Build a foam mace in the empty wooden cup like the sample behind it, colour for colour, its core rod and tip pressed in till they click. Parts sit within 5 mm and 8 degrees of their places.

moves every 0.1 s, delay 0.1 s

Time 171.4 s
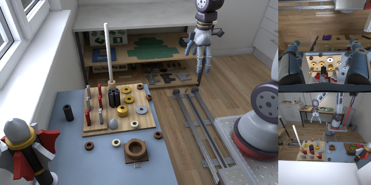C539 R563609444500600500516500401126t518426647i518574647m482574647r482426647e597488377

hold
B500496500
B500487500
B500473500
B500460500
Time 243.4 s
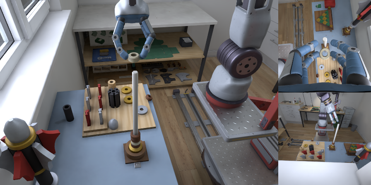C539 R496564376504584446400500492032t518476647i518524647m482524646r482477647e584488421

R500500498
hold
hold
R500500500m500499500
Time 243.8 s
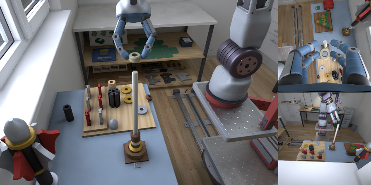C539 R496563375503584445400500494032t518476647i518524647m482523646r482476646e585488421

hold
hold
R500500490r500501500
R500501481
R501503478
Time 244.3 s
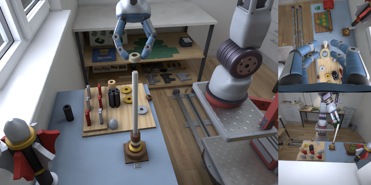C539 R496563373503584445400500494032t518476647i518524647m482524647r482476646e584488421

R501504481
R500505486499500500500
R500506492r500502501
R500508497
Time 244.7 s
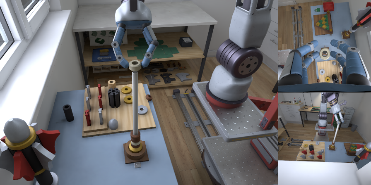C539 R496565365503583445400500494032t518476647i518524647m482524647r482476646e583488419

R500509499
R500511500
R501514501499500500500r500501499
R500519502494500499500
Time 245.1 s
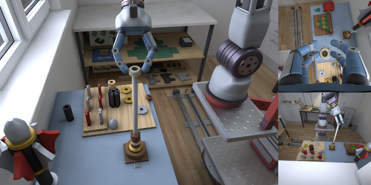C539 R496569364503583445400500494032t518476647i518524647m482524647r482476648e582488419

R500522503489500499500
R499525503485500499500
R500527504483500499500
R499534504484500499500r500501499
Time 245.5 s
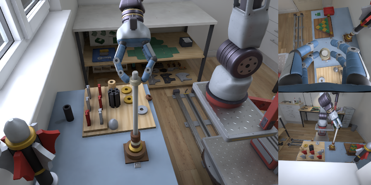C539 R496577365504575434400500493032t518476647i518524647m482524647r482476647e577489419

R499540503488501499500m500499499
R499547501494501500500
R500551500498500500500
R501554500
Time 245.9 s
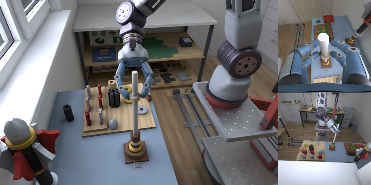C539 R496594366505562421400500494032t518476647i518524647m482524646r482476646e563492420

R500555501m500499500r500501500
R500553501
R500551500
R500542500
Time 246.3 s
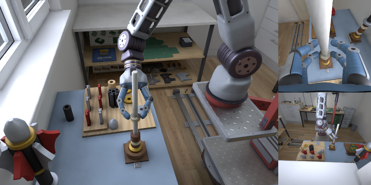C539 R496616366505561421400500493032t518476647i518524647m482524646r482476646e545500419

R500531500
R500519500r500501500
R500512500
R500505500
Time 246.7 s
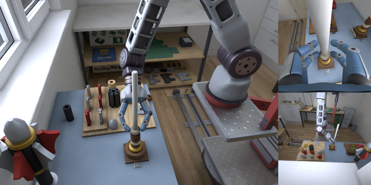C539 R496630366505561421400500493032t518476647i518524647m482524646r482476646e534507418

Rm500499501
hold
hold
hold
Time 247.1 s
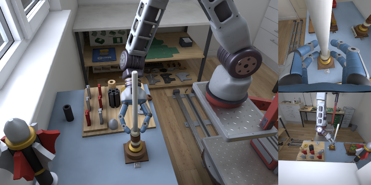C539 R496632366505561421400500494032t518476647i518524647m482524647r482476646e533508418

R500501500
R500501501t500496500i500504500m500504499r500497500
R500498504t500493500i500507500m500508499r500492501
R499493509t500490500i500510500m500512499r500488500
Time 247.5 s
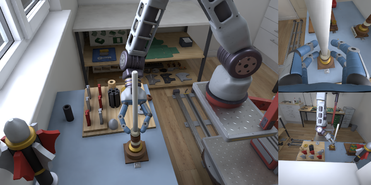C539 R496632366505562421400500494036t518474647i518526647m482525647r482475647e533508418

R498485518t500489500i500511500m500512500r500488500
R499480528500499500500t500489500i500512500m500511500r500489500
R501480538503493500500t500492500i500510500m500509500r500492500
R503486544505485501500t500495500
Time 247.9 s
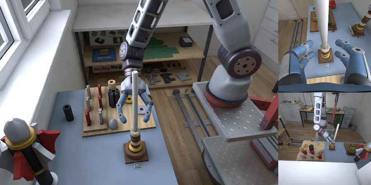C539 R496625375506562422400500492062t518460647i518539647m482539647r482461647e537505422

R507495546508477502500m500503500
R510504546510471502500
R512509544511468503500
R512512543511468505500
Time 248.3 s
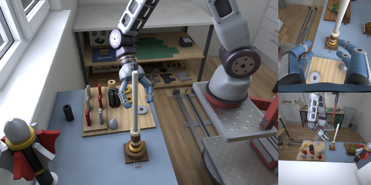C539 R500624395529571436409500459070t518457647i518543647m482543647r482458647e538504428

R513514542510468506500
R514515541509468507500
R515515541508468508500
R515515542508467509500
